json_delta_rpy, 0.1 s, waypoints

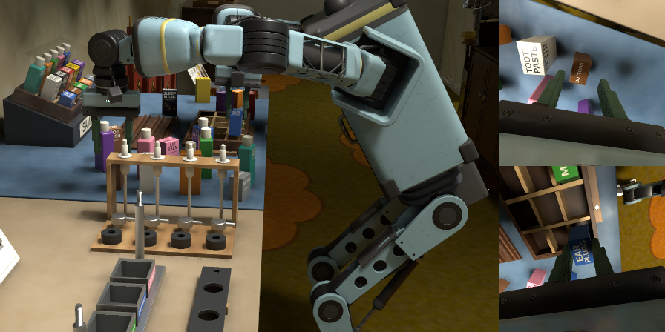R 370 107 95, 2 -1 -100, -100 1 -2, 29. L 611 416 86, -1 0 -100, 100 6 -1, 52. Base. Camera 298 1829 525, 2 -95 -31, -100 -3 4

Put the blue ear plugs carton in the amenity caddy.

{"right": {"position": {"x": -1.0, "y": -1.6, "z": -22.2}, "rotation": {"roll": -0.3, "pitch": 0.0, "yaw": -0.5}, "grip": 0.21}, "left": {"position": {"x": -3.8, "y": -0.2, "z": -22.6}, "rotation": {"roll": 0.0, "pitch": -0.2, "yaw": -0.4}}, "base": {"forward": 0.0, "left": 0.1, "turn_left": 0.0}}
